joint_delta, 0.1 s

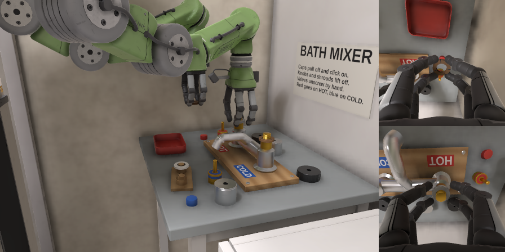R joints -36 29 25 51 132 132 77, 521 121 96, 0 0 -100, 0 100 0, 31, tips 19 -24 146, 18 23 146, -18 24 146, -18 -25 146. L joints 7 -36 81 68 62 -150 -35, 420 239 132, 0 0 -100, 0 100 0, 10, tips 19 12 145, 18 -14 146, -18 -14 146, -18 14 146. Torso joints 738. Base. Camera 178 -641 341, 24 92 -30, 97 -25 -2

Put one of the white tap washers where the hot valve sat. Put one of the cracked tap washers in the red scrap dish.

R500497514499487519487501t500501501i500501500m500500501r500502501 L500486496516496505496490t500491496i501514494m501513495r501485494
